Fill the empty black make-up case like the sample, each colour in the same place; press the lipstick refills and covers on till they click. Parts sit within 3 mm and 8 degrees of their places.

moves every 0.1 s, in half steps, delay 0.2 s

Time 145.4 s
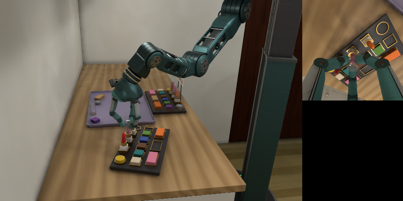C521 R480601456500600500598500517016t500484651i514508651m485508651e541560506

hold
hold
hold
R502506502
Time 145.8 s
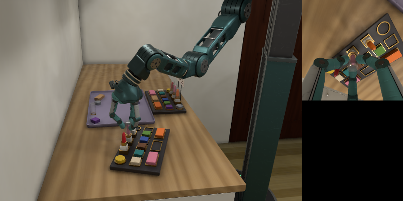C521 R480602456500600500598500517016t500484651i514508651m485508651e541561506

R502514502
R500520500
R500520500
R500524500
R500532500
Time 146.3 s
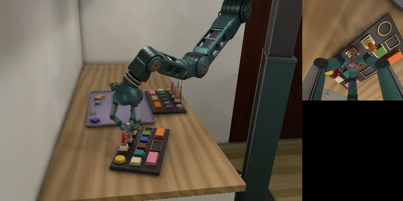C521 R480604456500600500598500517016t500484651i514508651m485508650e541561506

R500538500
R500544500
R500546500i464479469
hold
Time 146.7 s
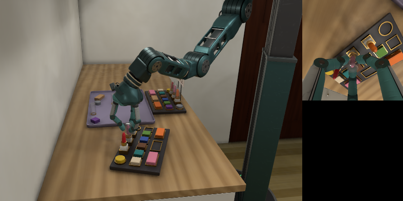C521 R480604456498600499598502517016t500484650i514508650m485508650e541561506

hold
R500520500
R502498500
R500484500
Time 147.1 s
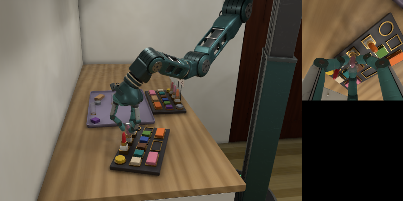C521 R480604456498600499598502517016t500484650i514508650m486508650e541561506

R500464500
R502436502
R502422500
R498418487500490500500
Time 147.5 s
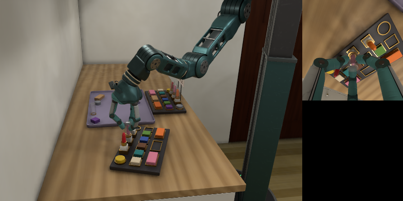C521 R480599456500600500598500517016t500484650i514508651m485508651e540559505

R493430472500476500500
R491472460500464500500
R491512453500458500500
R494530456500460500500
